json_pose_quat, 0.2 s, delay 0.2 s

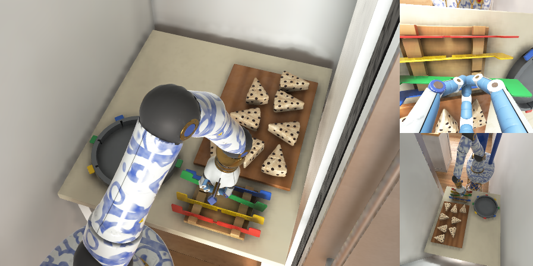R 399 -118 67, 0 21 -98, 52 84 18, 0, tips 0 -5 146, 5 3 144, -8 5 146. Base. Camera -169 -293 1167, 54 20 -82, 30 -95 -3
{"arm": {"position": [0.399, -0.118, 0.067], "rotation": [0.027, -0.268, -0.958, -0.100], "gripper": 0.000, "thumb": [0.000, -0.005, 0.146], "index": [0.005, 0.003, 0.144], "middle": [-0.008, 0.005, 0.146]}, "base": [0.000, 0.000, 0.000]}

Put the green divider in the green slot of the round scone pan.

{"arm": {"position": [0.418, -0.044, 0.108], "rotation": [0.028, -0.268, -0.958, -0.100], "gripper": 0.040, "thumb": [0.000, 0.023, 0.124], "index": [-0.025, -0.014, 0.114], "middle": [0.028, -0.016, 0.111]}}
